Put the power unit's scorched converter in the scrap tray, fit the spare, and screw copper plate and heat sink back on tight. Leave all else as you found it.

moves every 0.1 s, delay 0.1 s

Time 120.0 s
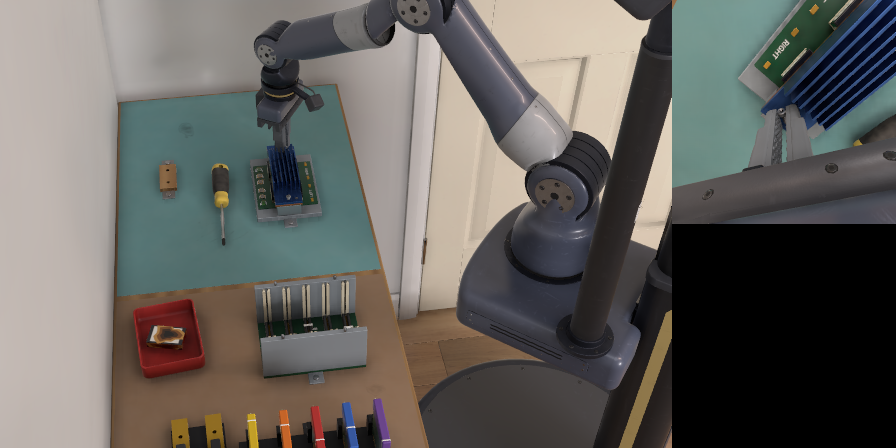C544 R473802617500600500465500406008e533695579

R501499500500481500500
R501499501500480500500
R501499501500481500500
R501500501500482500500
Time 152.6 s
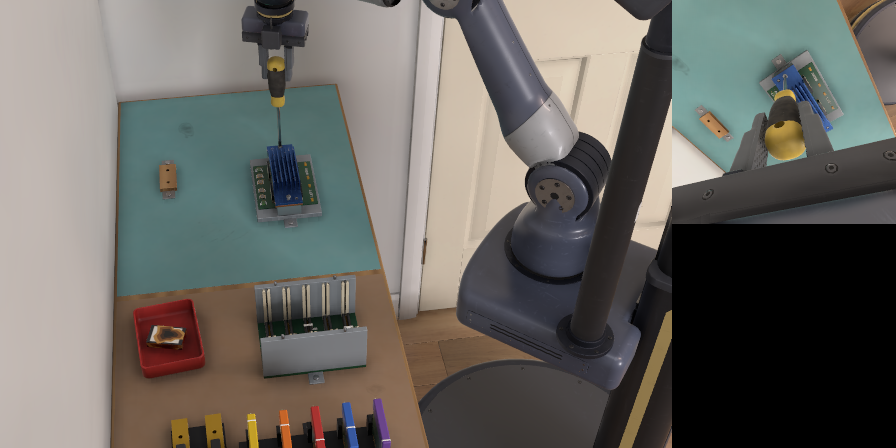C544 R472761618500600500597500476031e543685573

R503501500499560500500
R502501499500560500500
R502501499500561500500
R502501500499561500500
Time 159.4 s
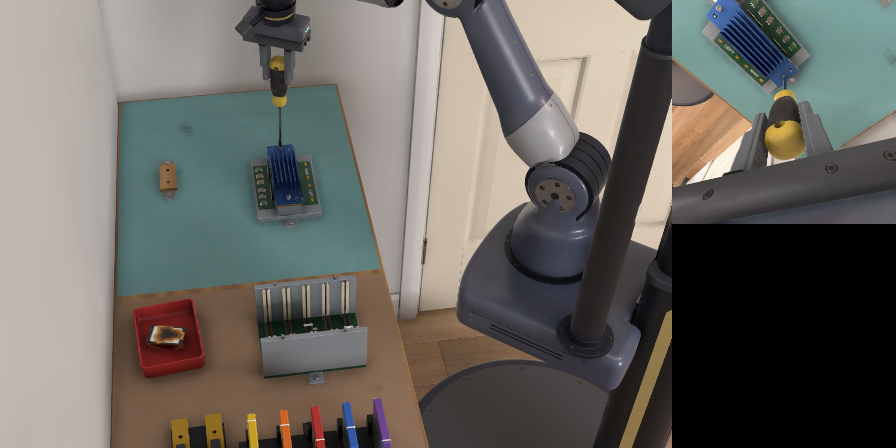C544 R472761616499600500409499542031e544684573

R499501500499561499500
R500501500500560500500
R500501501500560500500
R500501501499556500500
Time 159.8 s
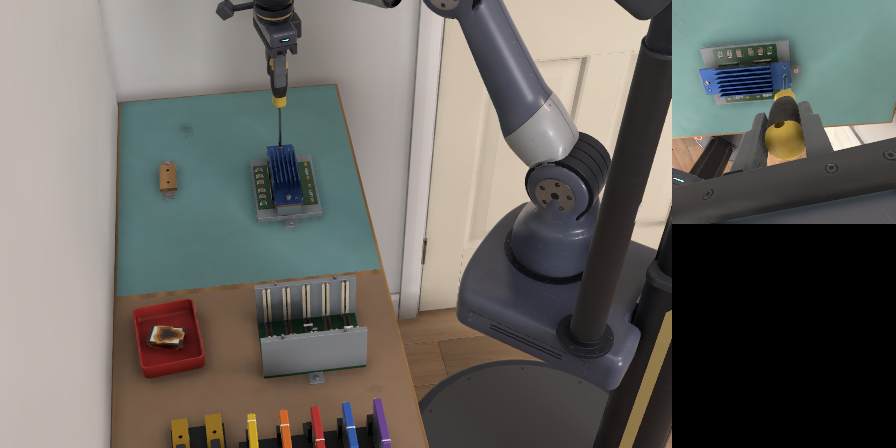C544 R471761616500600500477499597031e543685573

R501501501499535500500
R501501500500514500500
hold
hold
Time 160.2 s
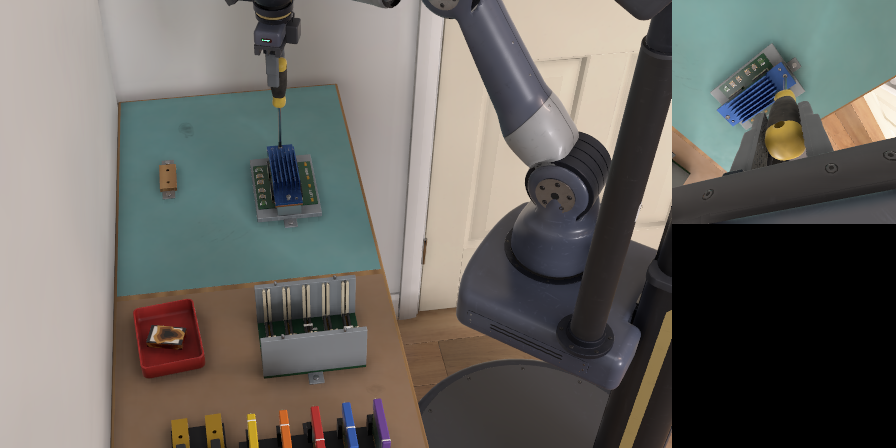C544 R471762617500600500519500598031e543685573

R501497500500497500500
R501494500500491500500
R502494499500472500500
R503497499500452500500
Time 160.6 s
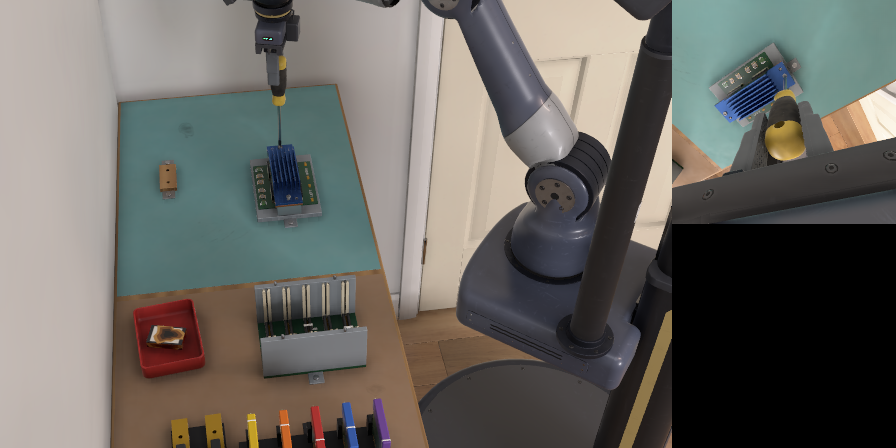C544 R471760617500600500507500600031e543685573

R503499499500443500500
R502499499501442500500
R502499499501441500500
R503499499500441500500
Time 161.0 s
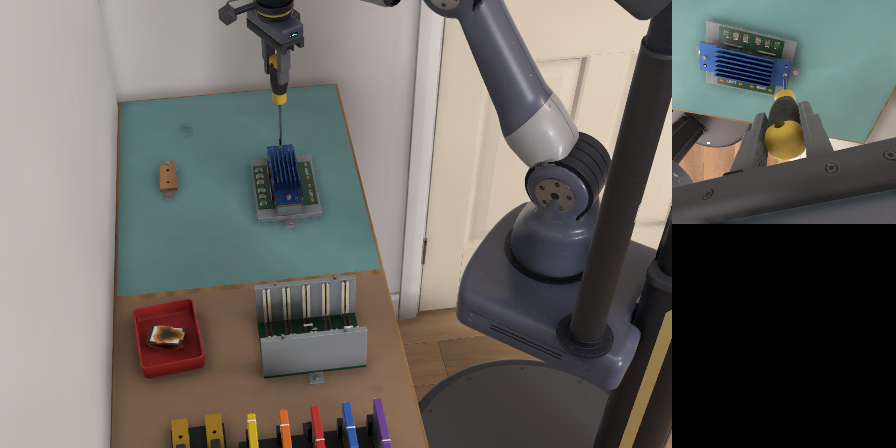C544 R471760616500600500431500572031e543684573

R503499500500441500500
R503499501500441500500
R503499501500441500500
R502499501501441500500
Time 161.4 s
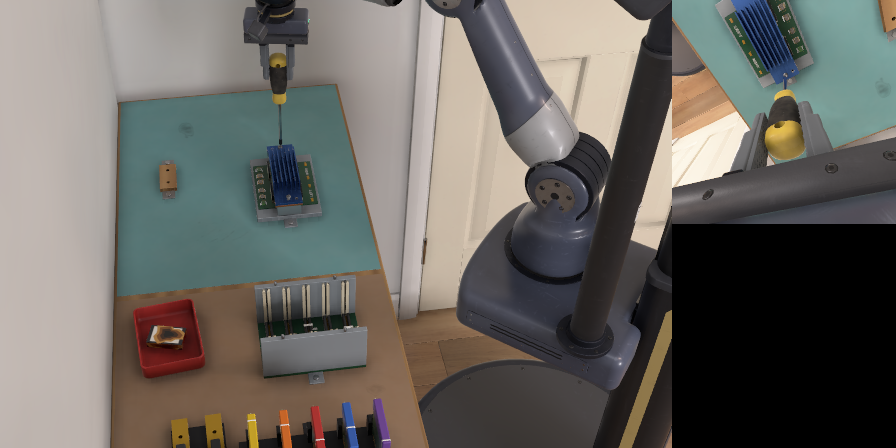C544 R472760617500600500400500493031e544684573

R502499501501441500500
R502499501500442500500
R502499501500441500500
R501499502501441500500
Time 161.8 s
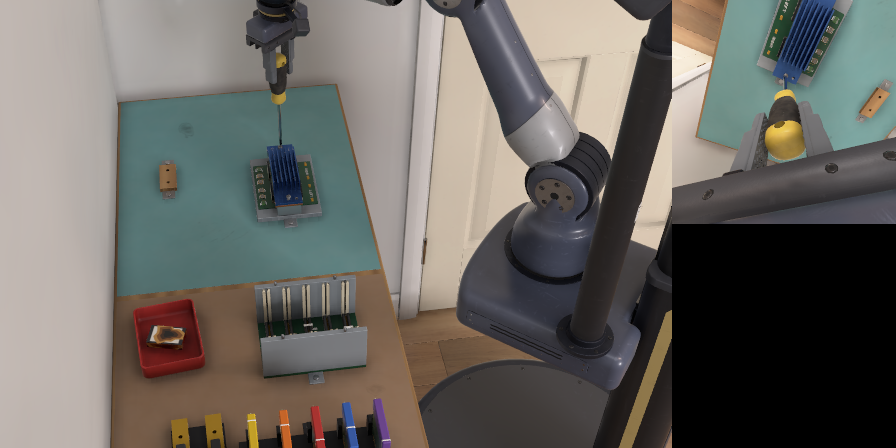C544 R473760617500600500442500418031e544684573

R500499502501440500500
R500499501500442500500
R500499501500442500500
R500499501501441500500
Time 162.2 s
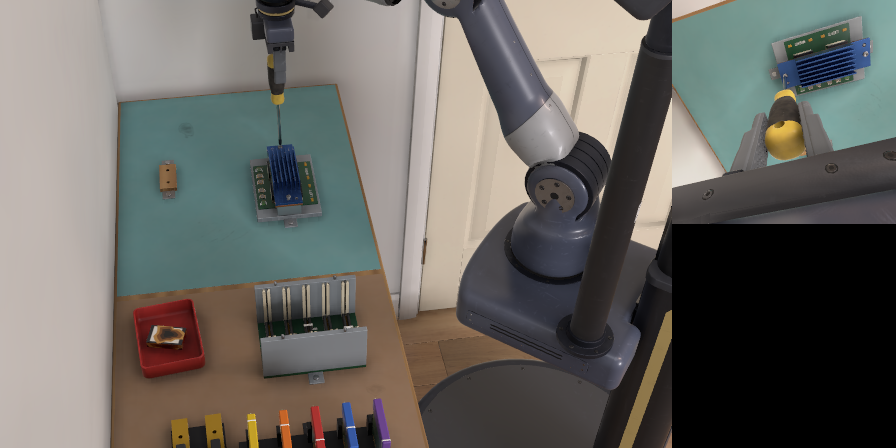C544 R472760618500600500527500404031e543684573

R500499500501441500500
R500499500500441500500
R500499500500442500500
R500499500500444501500
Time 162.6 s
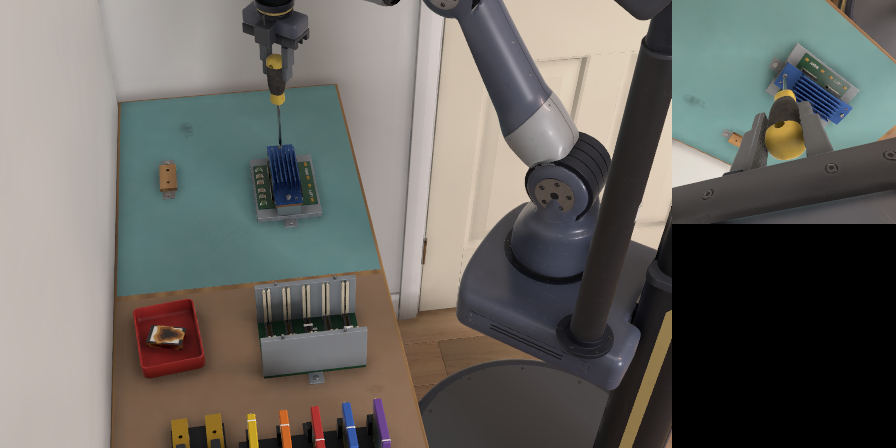C544 R472760618500600500591500459031e543685573

R500502499500465501500
R501506500500492500500
R502505500500522500500
R502501500500546500500
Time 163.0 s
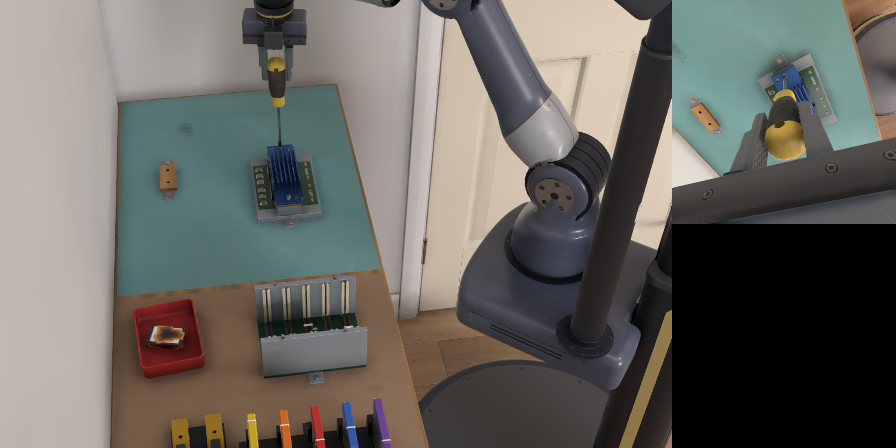C544 R471762618500600500600500493031e543685574

R503501500500558500500
R503501500500561500500
R503501500500561500500
R502501500499561500500
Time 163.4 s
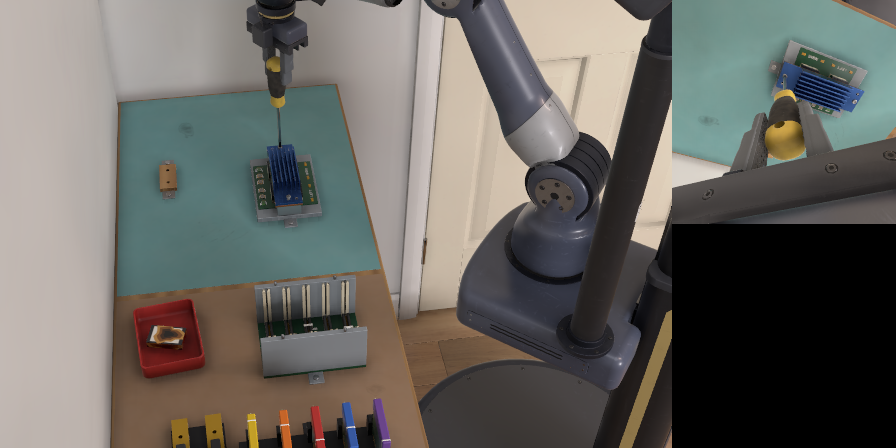C544 R472762618500600500562500422031e543685573

R502501500499561500500
R502501499500561500500
R502501499500561500500
R501501499500560500500
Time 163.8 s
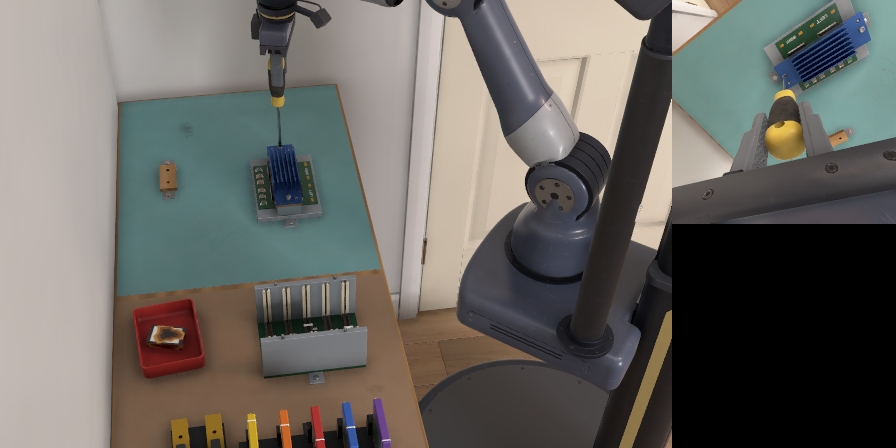C544 R472762617500600500477500403031e544684573

R501501499500560500500
R501501499500560500500
R501501499500561500500
R500501499499561500500
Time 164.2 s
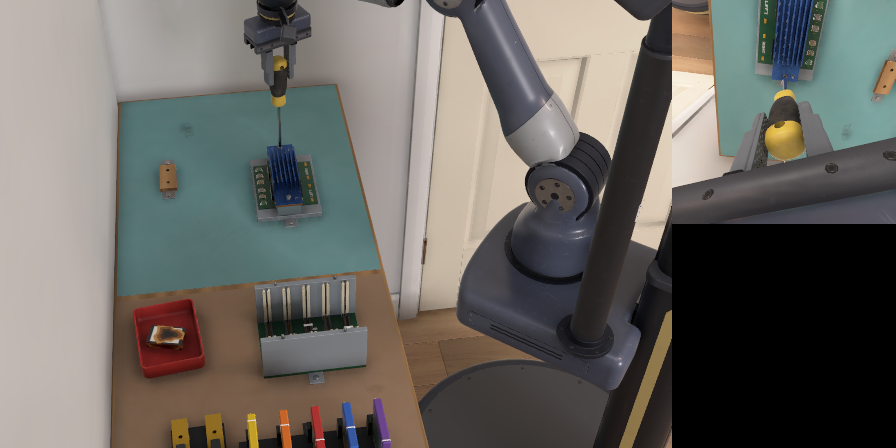C544 R472762617499600500410499456031e544684573

R500501499499561500500
R500501500499561499500
R499501500499561499500
R500501500500561500500
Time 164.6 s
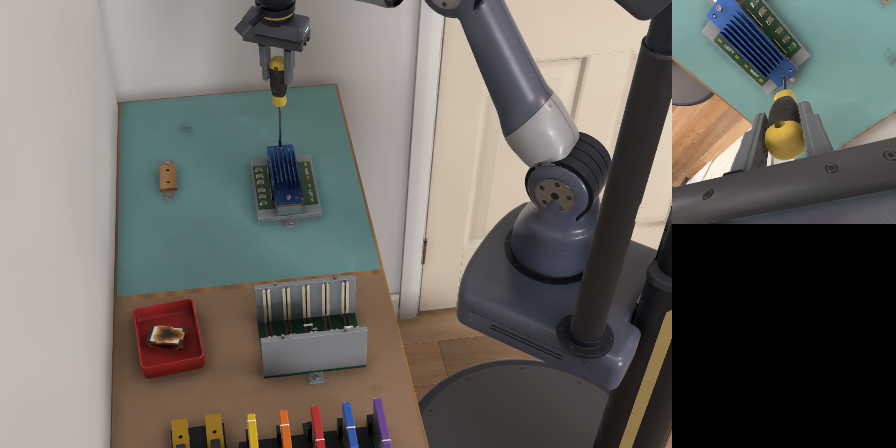C544 R472762616500600500409500542031e543684573

R500501500500561500500
R500501501499560500500
R500501501499560500500
R500501501500556500500
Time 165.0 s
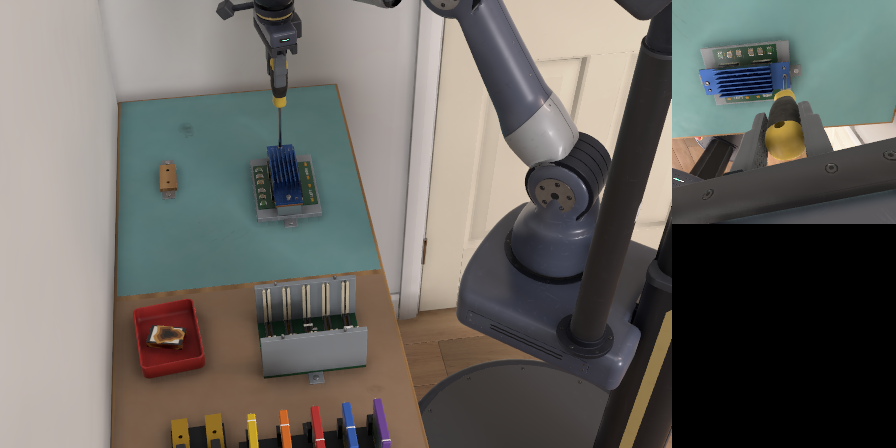C544 R471762617500600500476500597031e543685573

R500501500500536500500
R501501500500514500500
hold
hold
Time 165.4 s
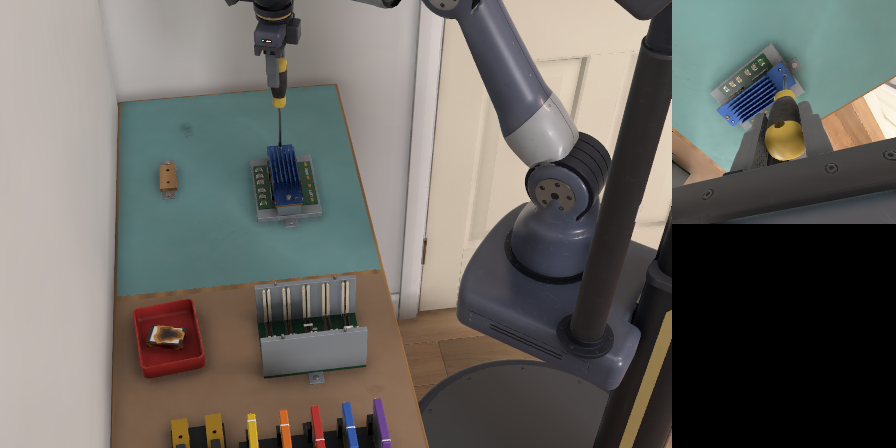C544 R471762617500600500519500598031e543685573

R501497500
R501492500500498500500
R501486500500489500500
R501482499500476500500
R502480496500462500500
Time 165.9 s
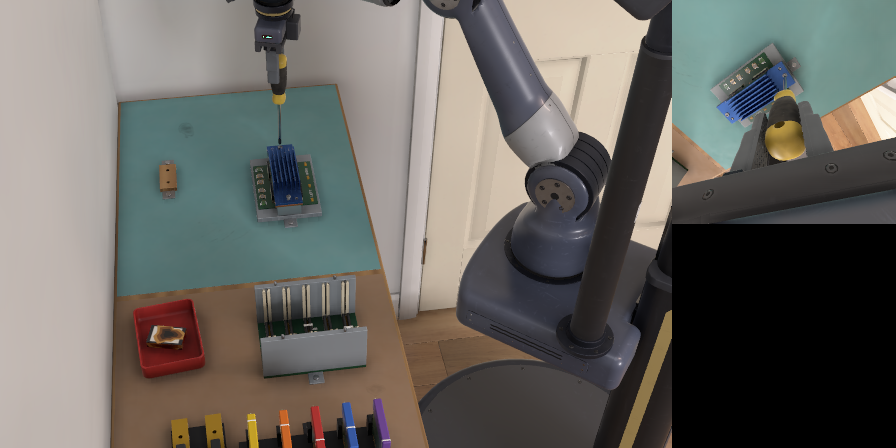C544 R471759617500600500512500599031e543685573

R503480492500451500500
R504485486501446500500
R504491482501446500500
R504496479500445500500
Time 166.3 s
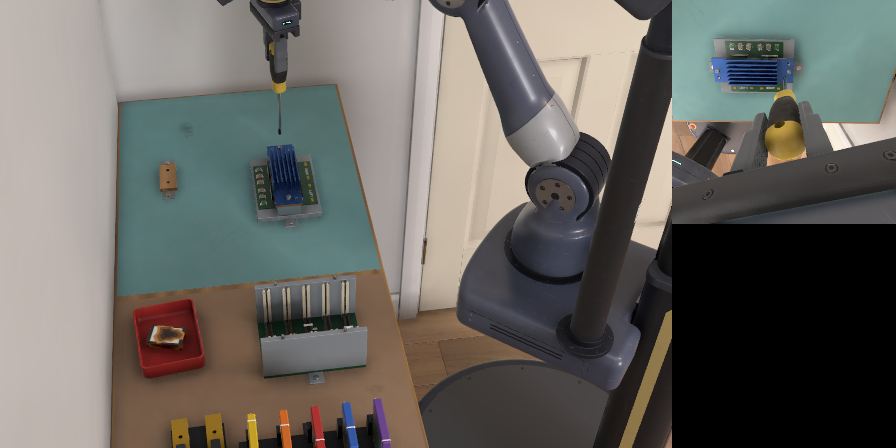C544 R471751614500600500448500585031e545682570

R505499478500446500500
R506500477500445500500
R505499476500444500500
R505500477500444500500
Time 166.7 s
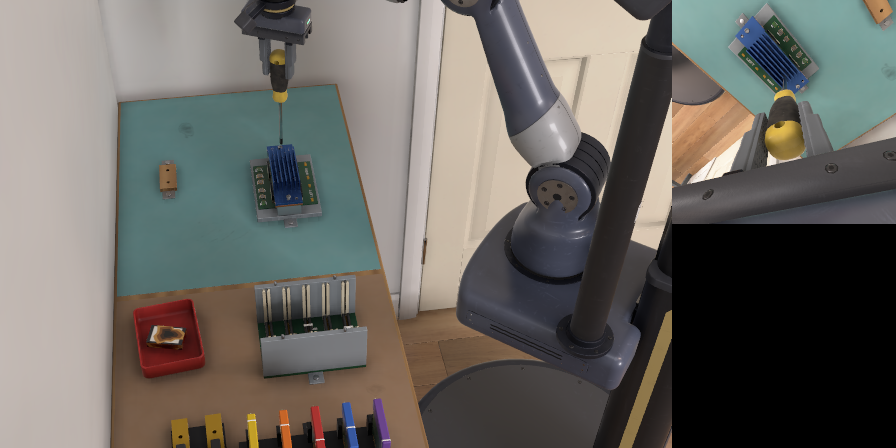C544 R473751604500600500402500520031e548679565

R505500477500446500500
R505500477500445500500
R505499477501445500500
R505499477501445500500
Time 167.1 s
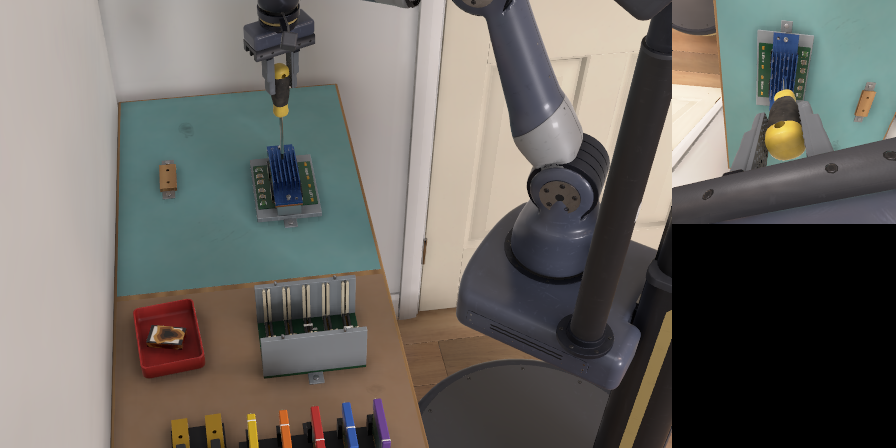C544 R474751594500600500419500441031e552676561

R505499478500447500500
R504500482500455500500
R503500485500465500500
R503500491500477500500
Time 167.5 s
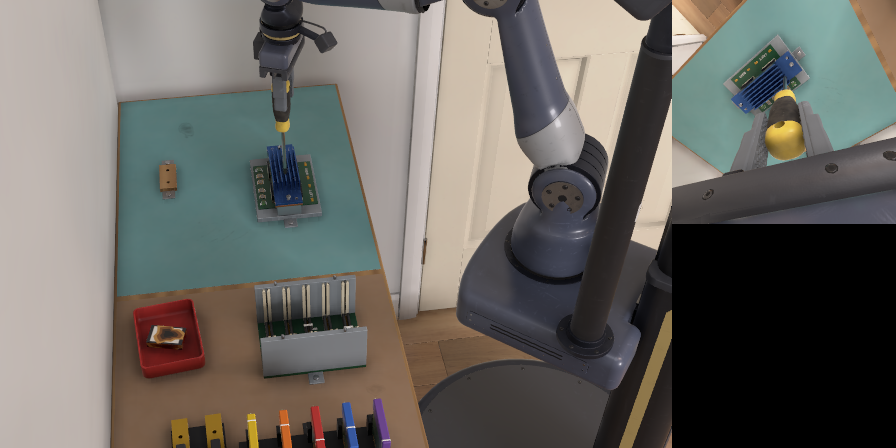C544 R476751584500600500484500401031e555674556

R502499495500486500500
R502499497500491500500
R502499497500492500500
R502499498500495500500
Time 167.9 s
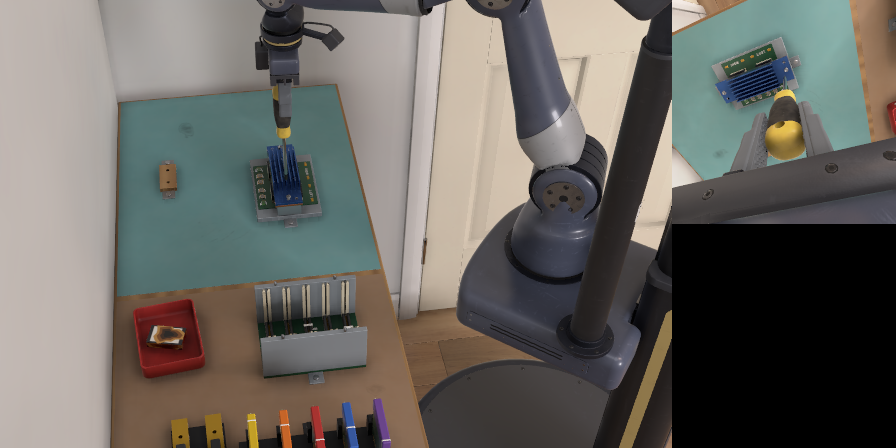C544 R476751581500600500509500400031e555673555

hold
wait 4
R501499501
hold
hold
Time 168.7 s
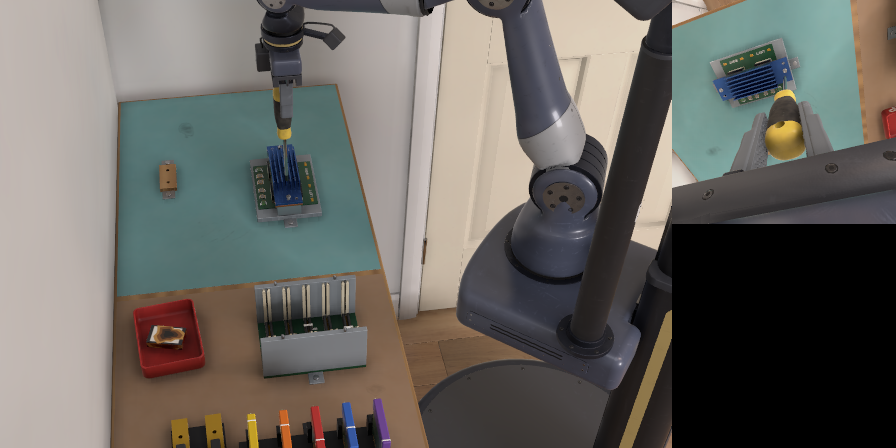C544 R476751581500600500514500401031e556673555

hold
R502509500
R502518500
R502519500
R502514500
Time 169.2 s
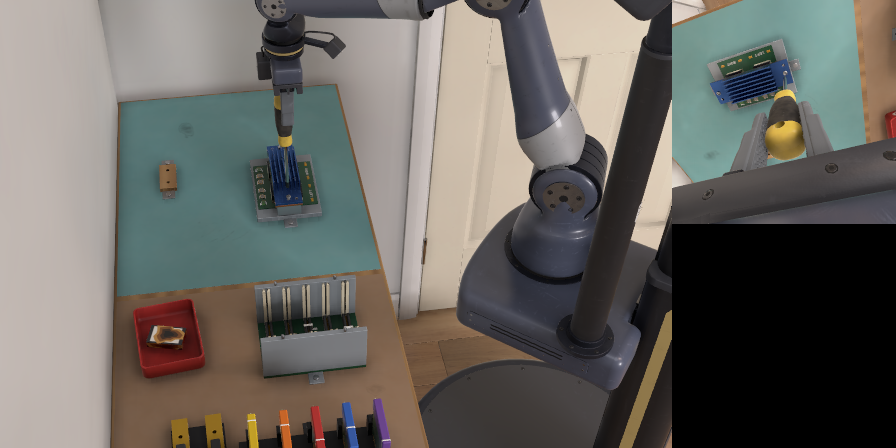C544 R477756581500600500514500401031e555674555

R502510500
R501507500
hold
hold
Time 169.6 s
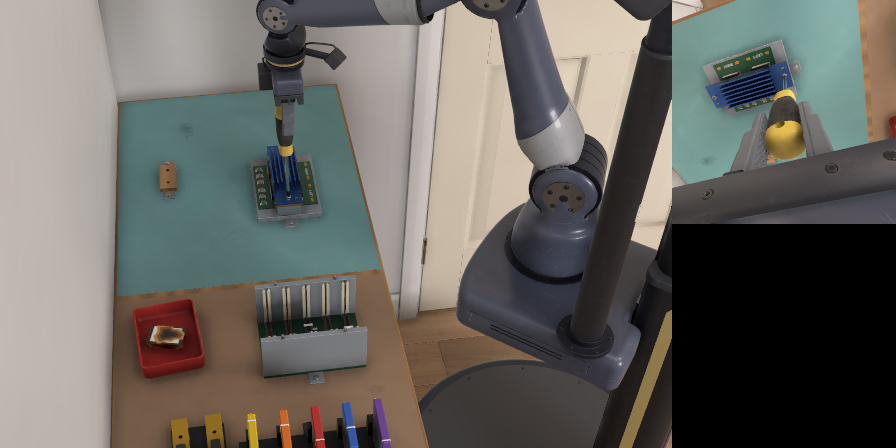C544 R477761581500600500514500401031e554674556

hold
R501500500500522501500
R501502499500544501500
R501502499499553500500
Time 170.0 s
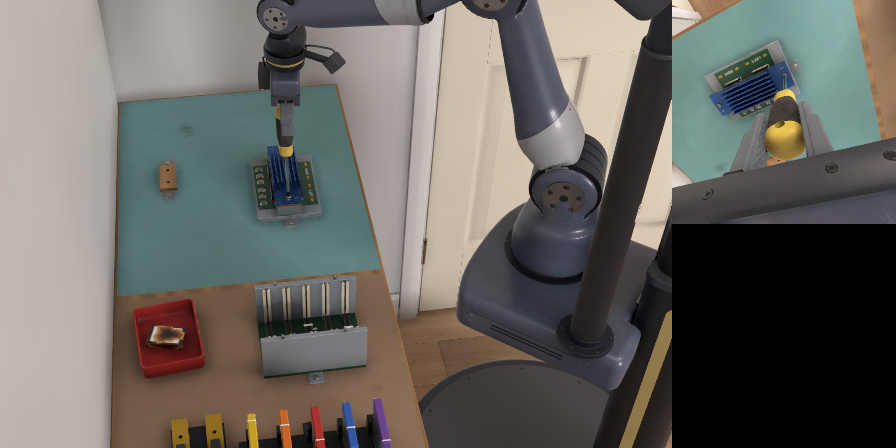C544 R477761580500600500492500400031e554674556

R500502499499554500500
R500502499499555500500
R500502498500553500500
R500502499500553500500
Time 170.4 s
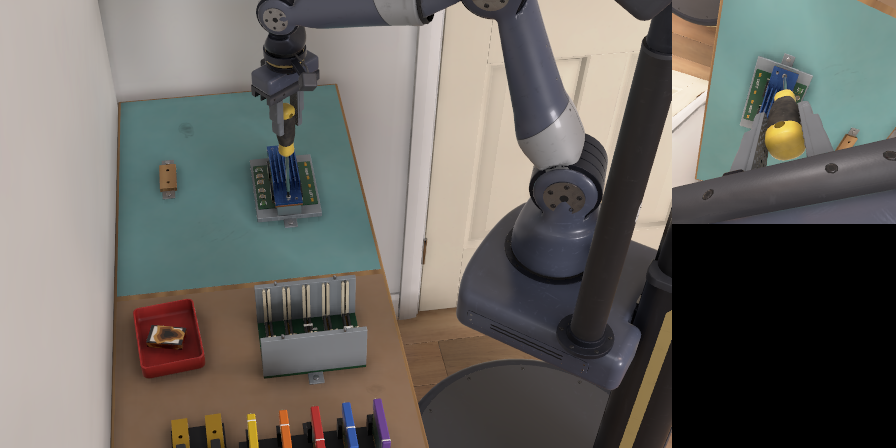C544 R477761580500600500422500437031e554674555

R500502499499554500500
R500502499499553501500
R500502499499554500500
R499502500499554500500
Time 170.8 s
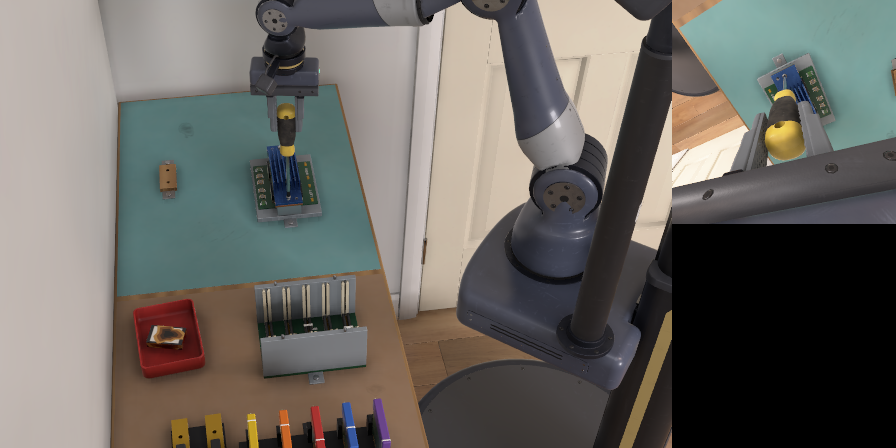C544 R476761580500600500401500512031e554674555

R499502500499554500500
R499502500499554500500
R499502500499553501500
R500502500499554501500
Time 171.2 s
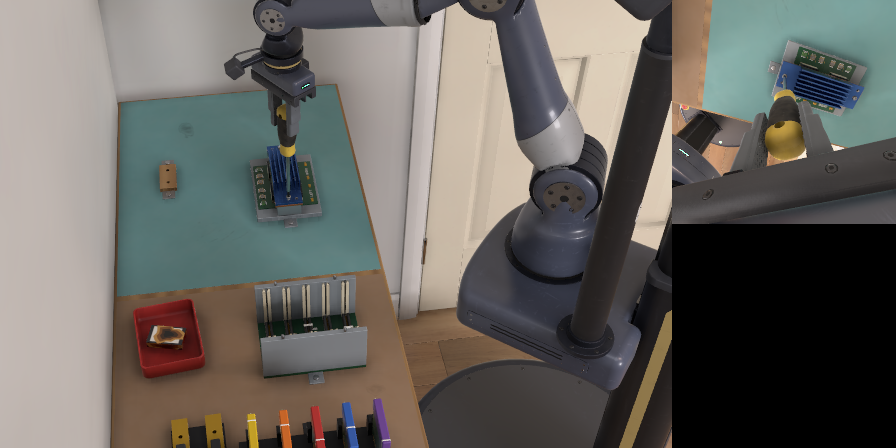C544 R476761580500600500440500580031e553675556

R500502501499551501500
R500502500499532500500
R500502500
hold
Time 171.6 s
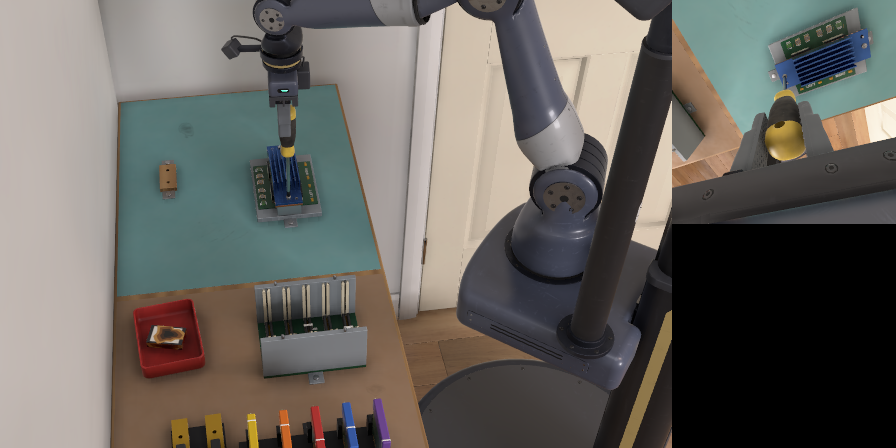C544 R475761580500600500495500600031e553675556

R501502500500500501500
hold
hold
R500498500500496500500
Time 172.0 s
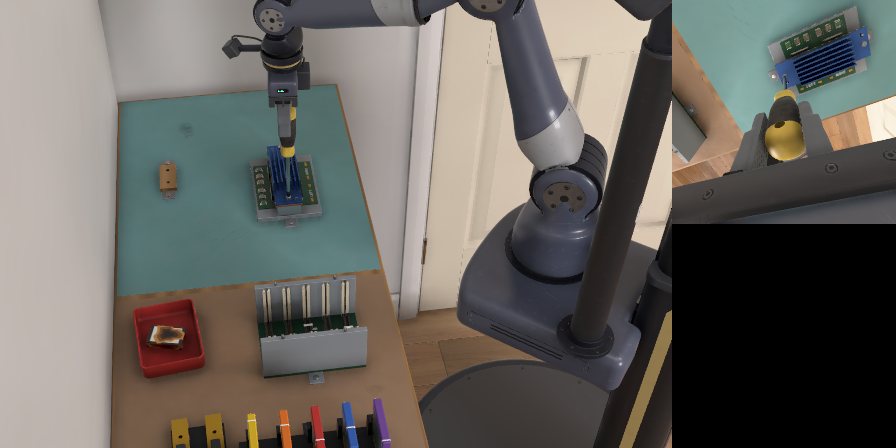C544 R475761580500600500495500600031e553675556

R501494500500490500500
R501494500500471501500
R502496499500452501500
R502499499500443500500
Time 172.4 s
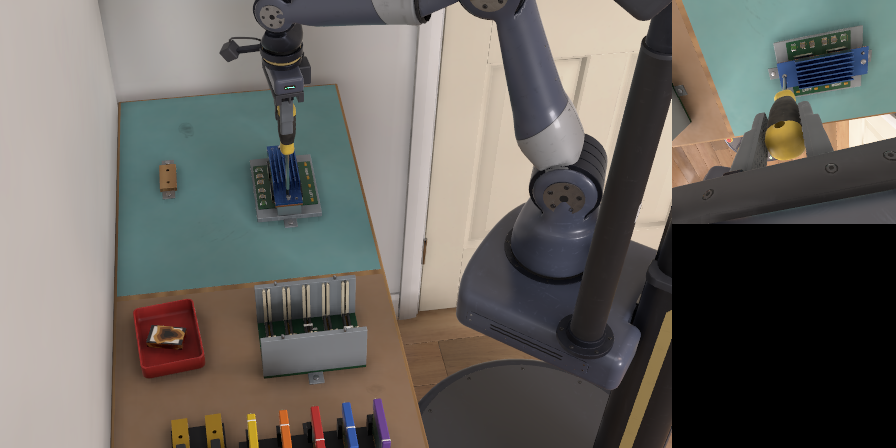C544 R475759580500600500465500594031e553674556

R502499499500441500500
R503500500500441500500
R503499500501442500500
R503499501501442500500
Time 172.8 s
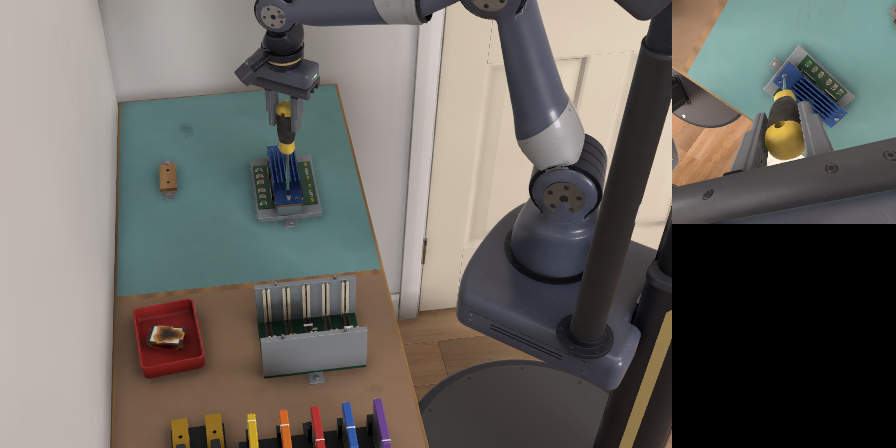C544 R476759580500600500406500534031e554674555

R502499501500441500500
R502500501500441500500
R502500501500441501500
R502499501501441501500
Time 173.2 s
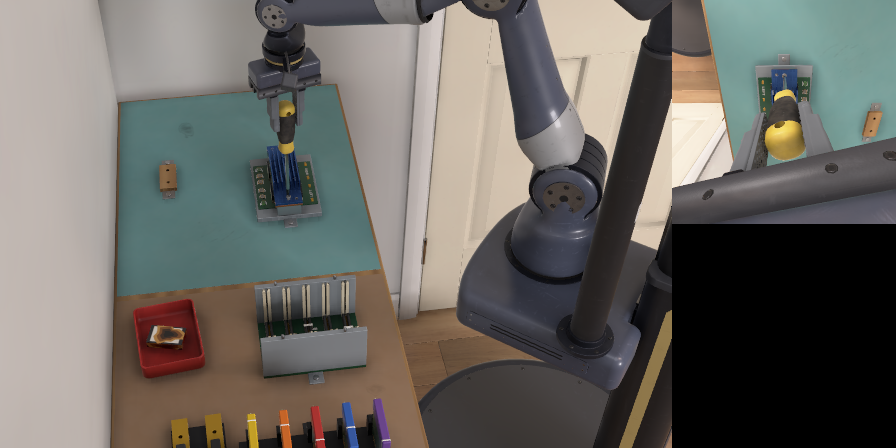C544 R476760580500600500414500449031e554674555

R502498502501440500500
R501499502501442500500
R501500502500442500500
R501499501500441500500
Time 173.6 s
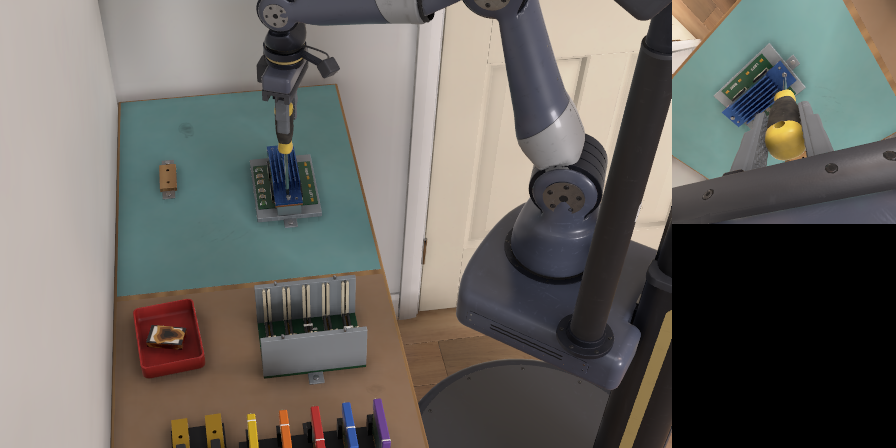C544 R477759581500600500485500401031e554674555

R501499501501442500500
R500499502501441501500
R500499501501440501500
R500499501501442500500
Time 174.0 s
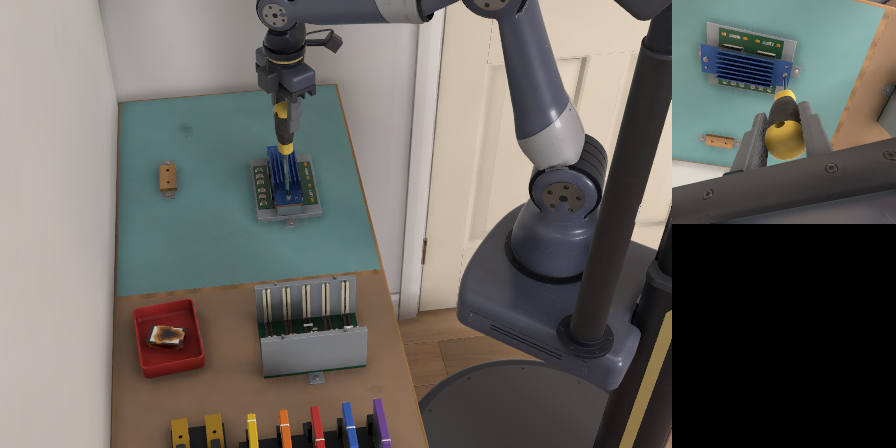C544 R476759581500600500567500426031e554674556

R500499500501441500500
R499500500500442500500
R499500500500445500500
R500503501500466500500
